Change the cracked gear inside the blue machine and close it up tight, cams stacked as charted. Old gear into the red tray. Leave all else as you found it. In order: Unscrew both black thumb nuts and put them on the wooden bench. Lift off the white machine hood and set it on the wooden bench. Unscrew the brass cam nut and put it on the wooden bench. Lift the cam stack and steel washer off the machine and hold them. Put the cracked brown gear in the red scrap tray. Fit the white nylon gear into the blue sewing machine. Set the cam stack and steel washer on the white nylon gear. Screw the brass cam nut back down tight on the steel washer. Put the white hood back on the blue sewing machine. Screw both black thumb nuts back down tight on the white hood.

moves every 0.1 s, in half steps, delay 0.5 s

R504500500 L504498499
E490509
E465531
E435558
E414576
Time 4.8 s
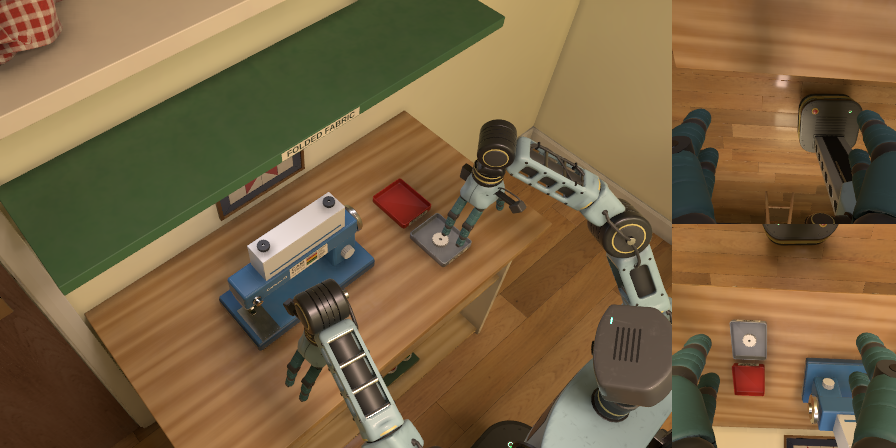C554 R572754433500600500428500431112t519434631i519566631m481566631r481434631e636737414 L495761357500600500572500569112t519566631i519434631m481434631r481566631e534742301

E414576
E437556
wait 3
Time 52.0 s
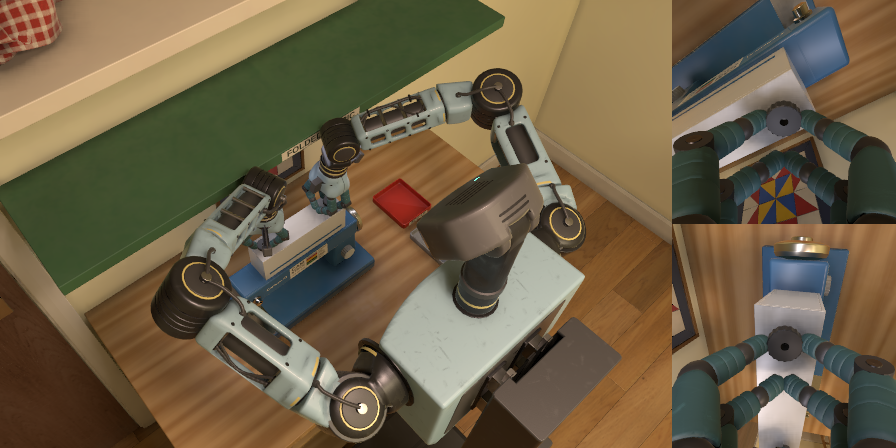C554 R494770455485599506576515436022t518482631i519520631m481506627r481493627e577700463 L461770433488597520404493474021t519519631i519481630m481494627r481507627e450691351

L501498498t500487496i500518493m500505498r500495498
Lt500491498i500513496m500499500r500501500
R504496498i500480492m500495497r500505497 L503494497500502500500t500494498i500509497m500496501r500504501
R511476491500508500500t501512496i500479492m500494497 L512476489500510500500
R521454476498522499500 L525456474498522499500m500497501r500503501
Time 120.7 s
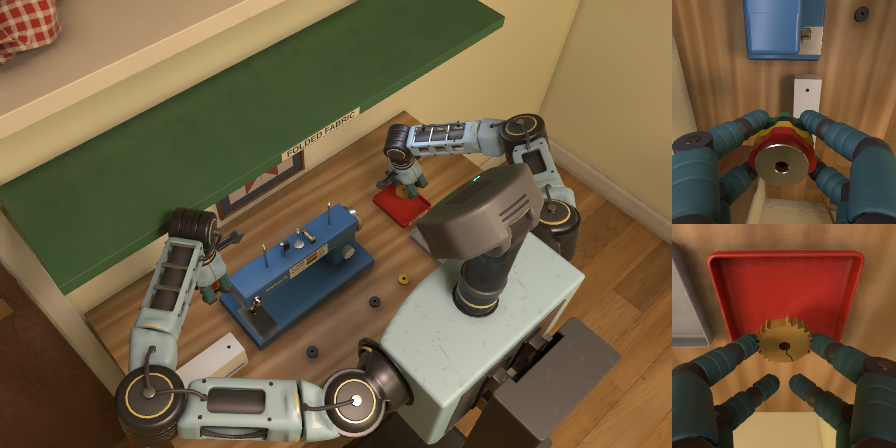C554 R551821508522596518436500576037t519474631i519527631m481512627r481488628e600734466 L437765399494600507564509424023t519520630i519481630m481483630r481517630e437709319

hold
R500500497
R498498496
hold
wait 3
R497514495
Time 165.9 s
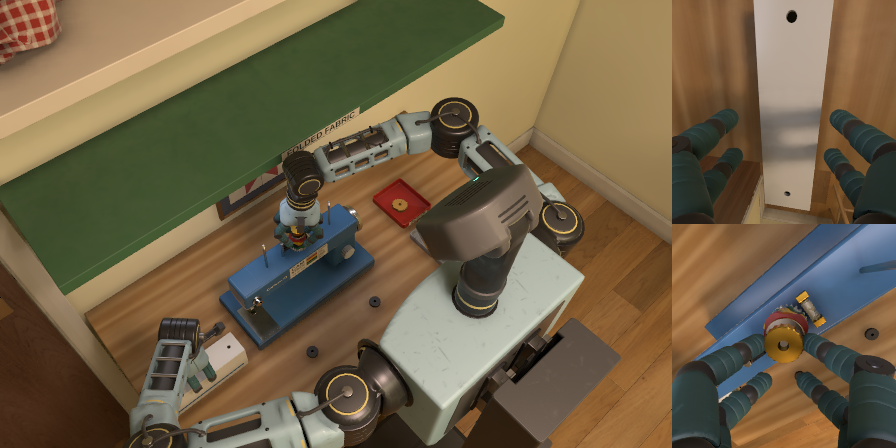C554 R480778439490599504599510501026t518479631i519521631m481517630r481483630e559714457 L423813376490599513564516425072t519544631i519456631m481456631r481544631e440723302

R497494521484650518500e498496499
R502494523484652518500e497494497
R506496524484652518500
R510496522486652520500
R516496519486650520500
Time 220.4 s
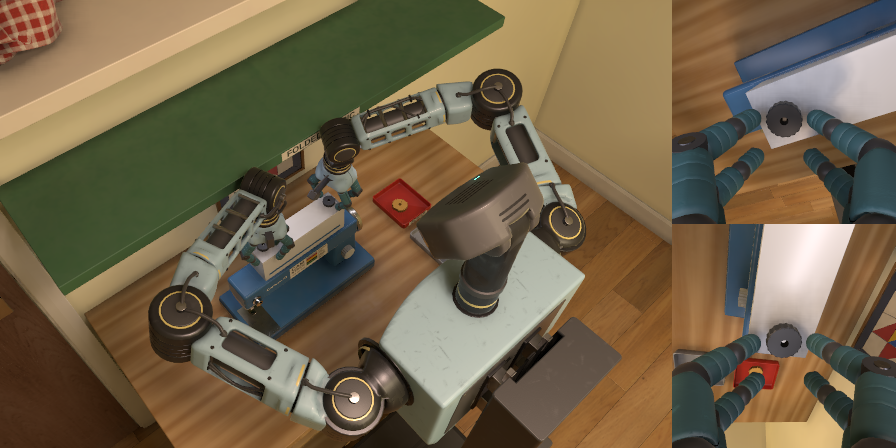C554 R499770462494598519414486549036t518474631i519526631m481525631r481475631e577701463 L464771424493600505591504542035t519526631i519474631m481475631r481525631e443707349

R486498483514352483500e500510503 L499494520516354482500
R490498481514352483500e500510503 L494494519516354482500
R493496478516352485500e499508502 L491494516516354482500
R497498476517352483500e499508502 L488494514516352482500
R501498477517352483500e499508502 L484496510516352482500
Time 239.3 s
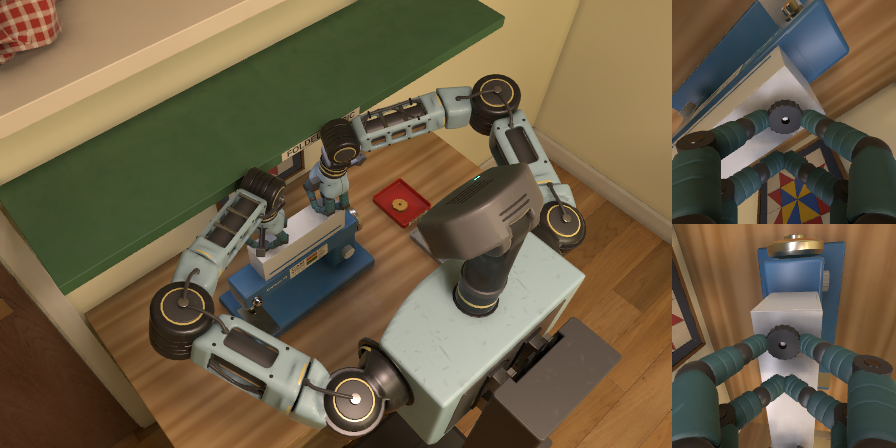C554 R493771456483598508547515413021t518481630i519518630m481505626r481495627e577705464 L463770433492598520402489515021t519520631i519482631m481495627r481505626e443706350

R508498515491608513500 L506502484491610513500e500500500
R511498512491608513500 L504502483493610515500
R514498512491608513500e497492497 L501502483493608515500
R513498509488608514500e497492497 L500502484491608513500
R515500507488608514500e497492497 L499502483490608515500
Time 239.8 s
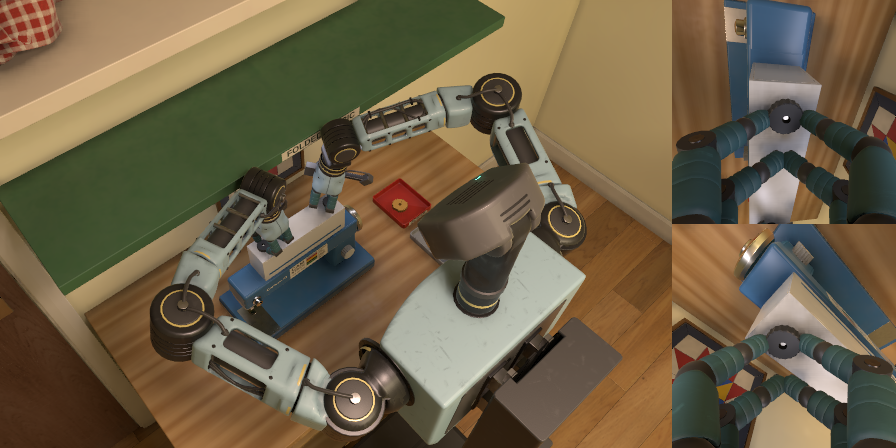C554 R493770459482598513481509402021t518481630i519518630m481505626r481495627e577704464 L466771431497599517435485574021t518520631i519483630m481495627r481505627e443707350

R516500506488608514500t500519492i500466482e497496497 L496500483490608515500
R517500501488608514500e498498499 L495500485491608513500
R518500500488608514500e498498499 L492500485490608512500
R517500499488608514500 L490500487490608512500
R517500496488608514500 L488498490488608514500
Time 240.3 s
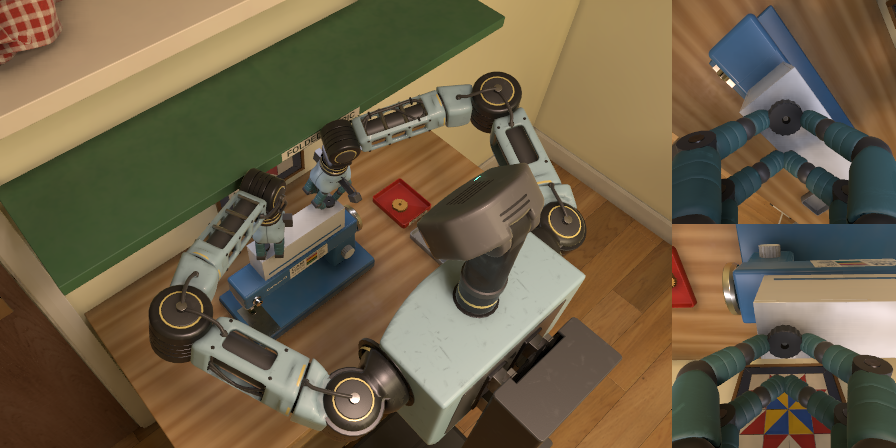C554 R495770462485597519418499442021t518482630i519519631m481505626r481495627e577703464 L467771428499599511505489599021t518520631i519483630m481495627r481505627e443707349

R516500493490608515500 L487498491490608515500
R515502492491608513500e498498499 L485498493488608514500
R513502490491608513500e498496499 L485498495488608514500
R512502489490608512500e498496499 L484498497488608514500
R510502488488608514500e497502500 L484498500490608515500t501480492i499534482m500517490r500483490
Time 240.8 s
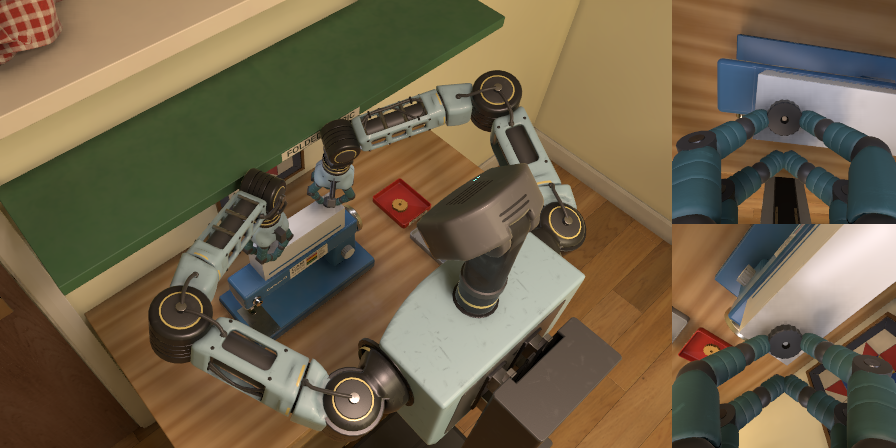C554 R498770462492598520402489514021t518483629i519520632m481505626r481495627e577702463 L465772425496600506573499568021t518519630i519482631m481495627r481505627e443707349

R509502487490608515500 L485496503490608515500
R506502484490608515500t500517494i499465481 L485496505490608515500i499535482
R505502485491608513500e498498499 L488496508490608515500
R502500486491610513500e498496499 L488496511490608515500
R500500484490610512500e497494497 L490496512490608515500i499534482
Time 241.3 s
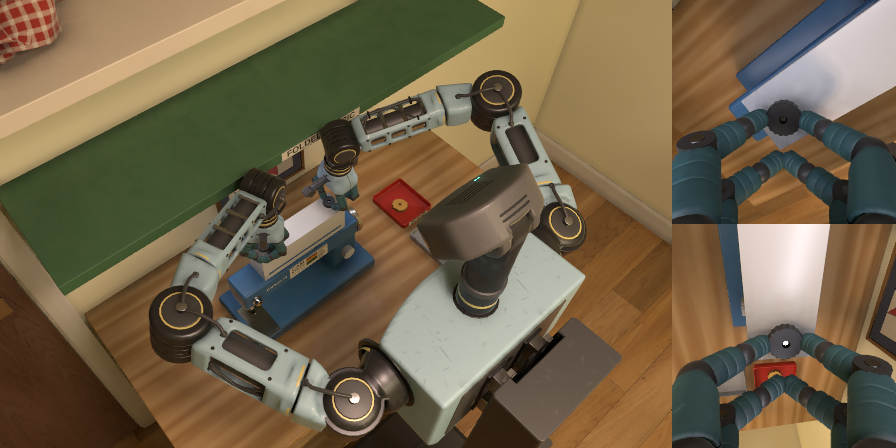C554 R501771460497599517440485578021t518483629i519520632m481505626r481495627e577702463 L462771424490599504600510499020t518518630i519481632m481495627r481505627e443708350

R501500498500500500500e497502500 L501500498500500500500
Rt502519492i499465480
Ri499466481
Ri498467481 L503500497
Ri498467481
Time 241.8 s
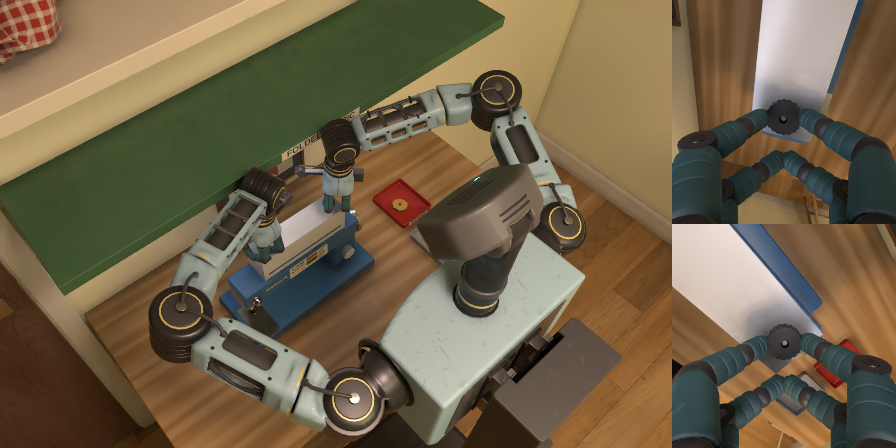C554 R502771457498599511511489599021t518482630i519519632m481505626r481495627e577702463 L459771425485599506571515431021t520518630i519481632m481495627r481505627e443707349

Ri498467481
R494500498500514503500i498467481 L497500500500516503500
R492500494498538506500i499467481 L495500503498540506500
R489502491496560507500i499467481 L492500506495562509500
R488502490495572509500i499467481 L492500509492572509500
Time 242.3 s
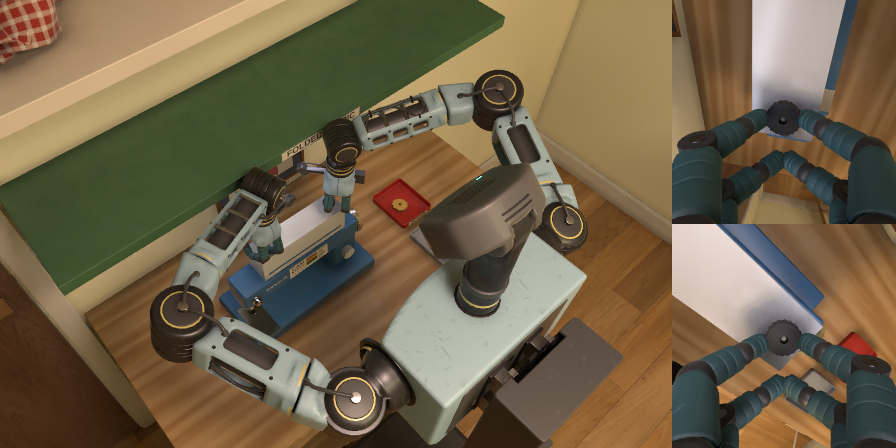C554 R502771457498599510512490599020t519482630i519518631m481505626r481495627e577702463 L459771425485599506570515431020t519517630i519481632m481495627r481505627e443707349

R489502491495562509500i499467481 L494500508494562508500
R491500495495540506500i499467481e497496497 L493500505495540506500t498482493i500535480
R490500499497520503500i499467481
Ri498467481 Li500534481m500516490r500484490
Ri498467481
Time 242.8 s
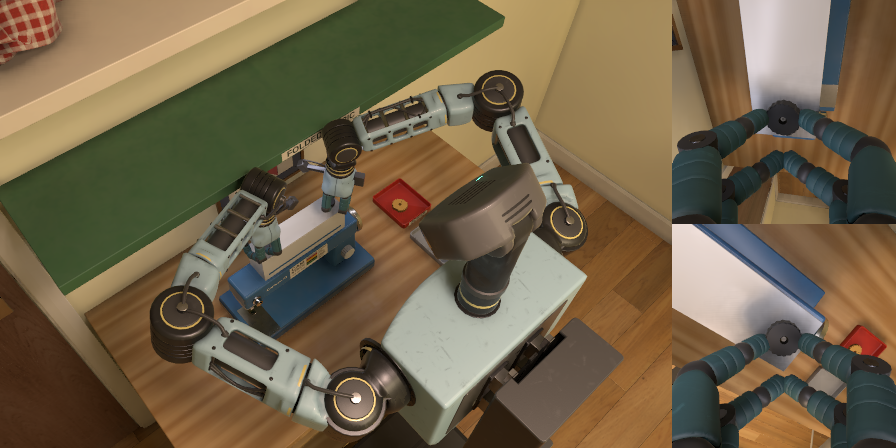C554 R502771457498600510528491596020t519482630i519518631m481505626r481495627e577702463 L458771425484598507558516420021t520517630i519481632m481495627r481505627e443707349

Ri498467481
R494500498500504500500i498467481
R493500496499518502500i498467481
R491500495497532503500i498467481
R492500494497530503500i498467481 Li501534481m500517490r500483490
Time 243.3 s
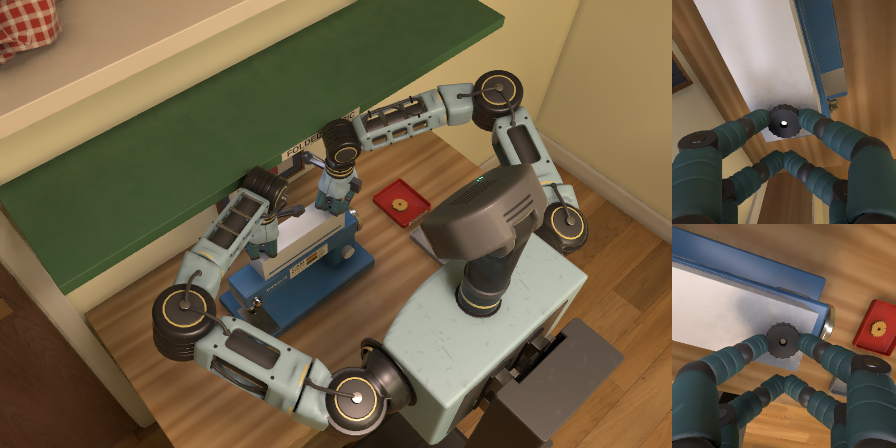C554 R501771456497600507554496584021t518481630i519518631m481505626r481495627e577702463 L459770427483598509533514407019t520517630i519482632m481495627r481505627e443708350

Ri498467481
R495500496i498467481
Ri498467481
Ri498467481 Li501534481
Rt501519493i498468483m500483491r500517490 Li501533482r500484491
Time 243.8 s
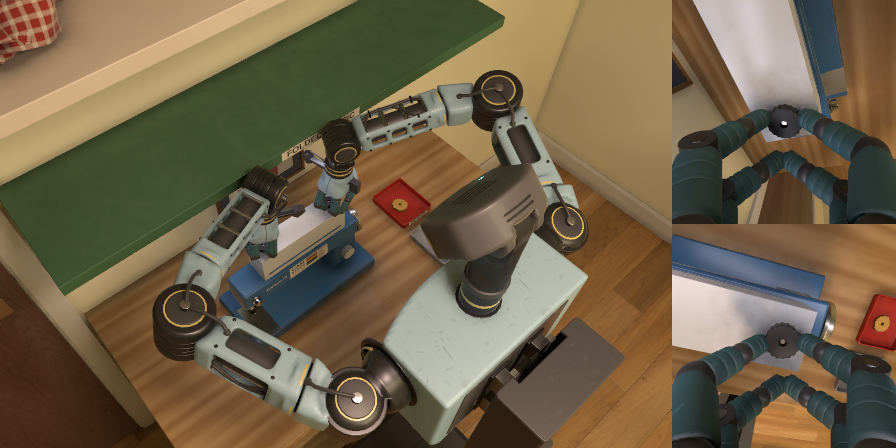C554 R501771455496600507560497580021t518481630i519518631m481505626r481495627e576702463 L459770427483598509533514407019t520517630i519482632m481495627r481505627e443708350

Rt500509497i499484494m500492496r500508496 Lt499491497i501517493m500508496r500492496
R496498499t500499500i500501500m500501500r500499500 L491498495t500501500i500499500m500499500r500501500
R496496499500498500500t500498500i500502500m500502500r500498500 L491496495502498501500t500502500i500498500m500498500r500502500
R497494497t500496500i500504500m500504500r500496500 L493494496t500504500i500496500m500496500r500504500
R508476494t500489500i500511500m500516502r500483502 L498478487t499511500i500488499m500484502r500516502
R523450491t500477500i500525499m500530504r500469504 L502452473498498499500t499525500i500478499m500470504r500530504
R563436485497500497500t501468501i500533499m500541504r500459504 L506438437495500496500t499534500i500469499m500460504r500540504
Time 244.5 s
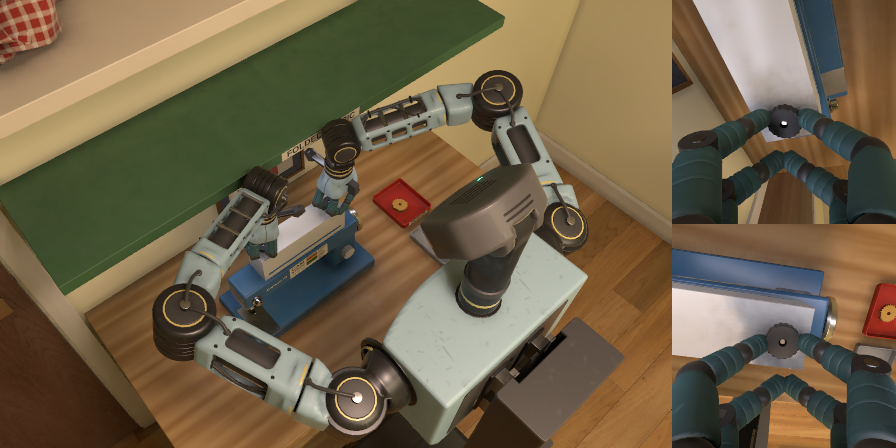C554 R501771455496600507566498575022t518481630i519518631m481506627r481495627e576702463 L459770427483598509533514407020t520518630i519482632m481495627r481505627e443708350

R605438476492500494500t501466500i500536499m500544502r500456502 L510438396492500494500t499532500i500464499m500456502r500544502
R639446469491500489500m500532500r500468500e614482508 L510450359489500491500t499522500m500467500r500533500
R656452465489500488500t500489499m500519499e628490501 L510456340488500490500i500484499
R658456466488500487500r500492499e631500494 L510460338488500490500
R651460468486500488500i500501500r500497499e627512487 L511464346487500491500i500498500r500503499
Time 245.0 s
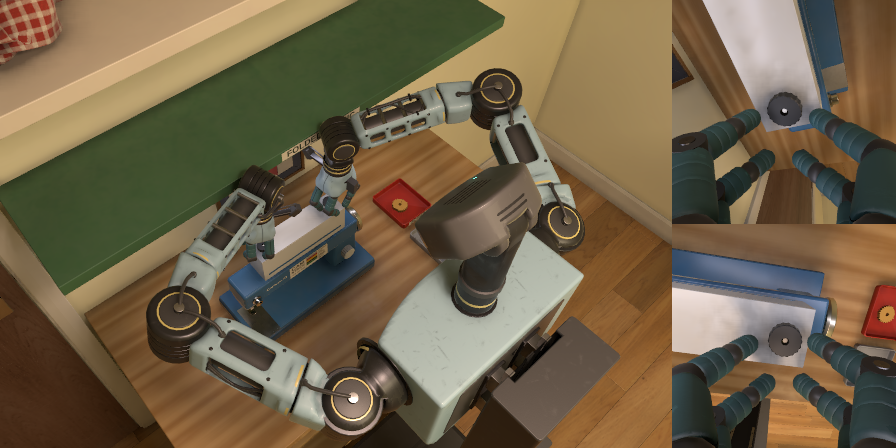C554 R501768455496600506566498575047t518468631i519530632m481520629r481479629e578700463 L457768425482598509534514407046t520532631i519470632m481480629r481520629e443706348

R628468473488500490500 L510468369488500492500
R600474478491500489500 L508476399490500494500
R565484485 L506486434
L503492466
hold
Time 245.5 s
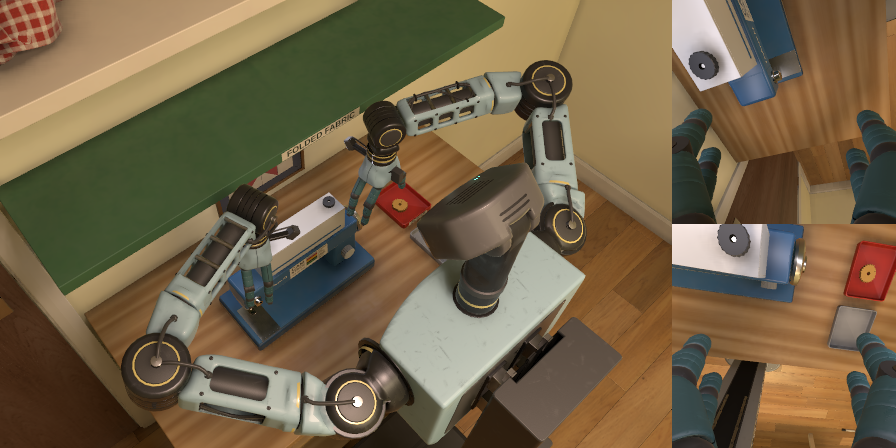C554 R526757449501600501566499575112t519434631i519566631m481565632r481435632e601697464 L459757400488599504534508406112t519566631i519434631m481435632r481565632e438704326

hold
hold
hold
hold
hold
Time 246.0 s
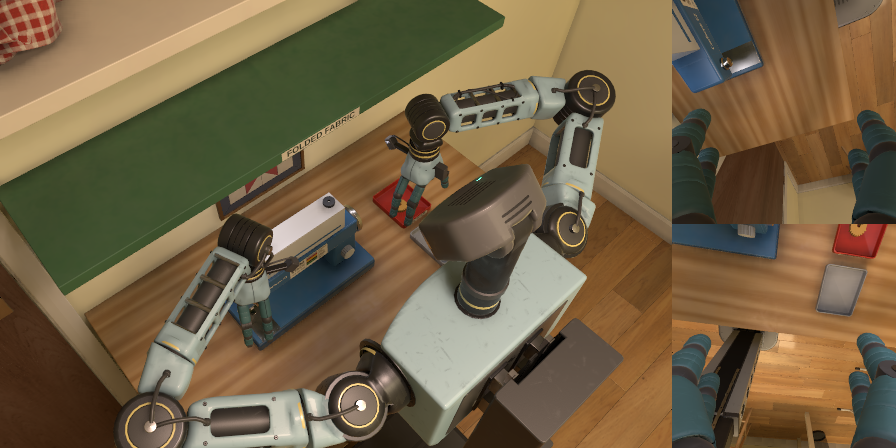C554 R545752445505600496566500575112t519434631i519566631m481566631r481434631e617700461 L460752380491600499534502406112t519566631i519434631m481434631r481566631e439706310

R501498498 L501500498498500499500
hold
hold
R503498497
hold
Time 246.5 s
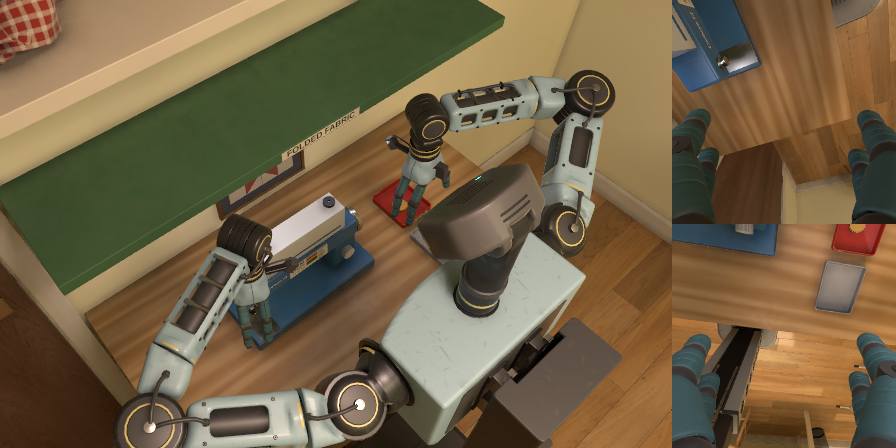C554 R546752445506600495566499575112t519434631i519566631m481566631r481434631e617700461 L460752380492600498534501406112t519566631i519434631m481434631r481566631e439706310

hold
hold
hold
hold
hold
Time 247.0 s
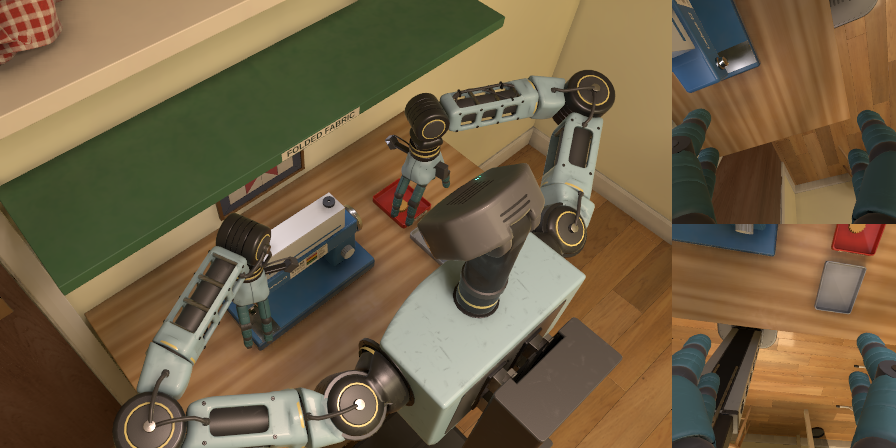C554 R546752445507600495566499575112t519434631i519566631m481566631r481434631e617700461 L460752380492600497534500406112t519566631i519434631m481434631r481566631e439706310

hold
hold
hold
hold
hold
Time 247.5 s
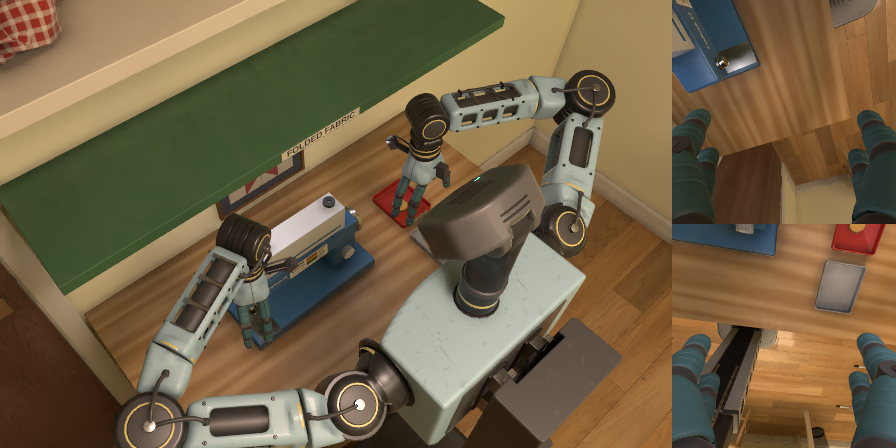C554 R546752445507600495566499575112t519434631i519566631m481566631r481434631e617700461 L460752380492600497534500406112t519566631i519434631m481434631r481566631e439706310

hold
hold
hold
hold
hold
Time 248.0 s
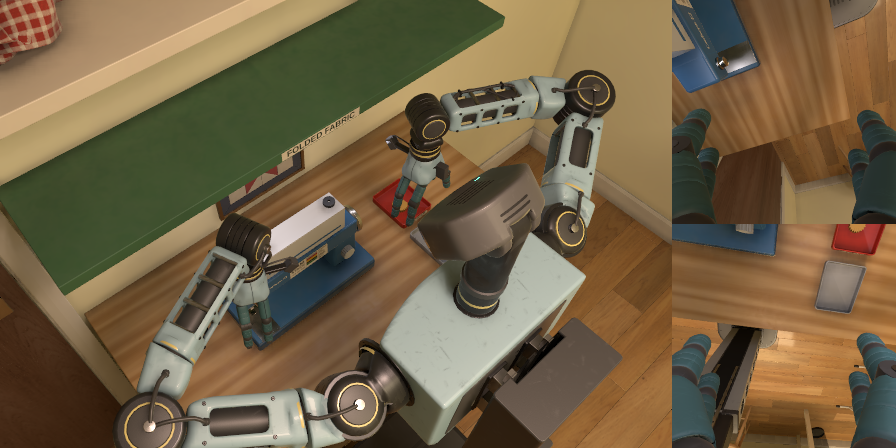C554 R546752445507600495566499575112t519434631i519566631m481566631r481434631e617700461 L460752380492600497534500406112t519566631i519434631m481434631r481566631e439706310

done
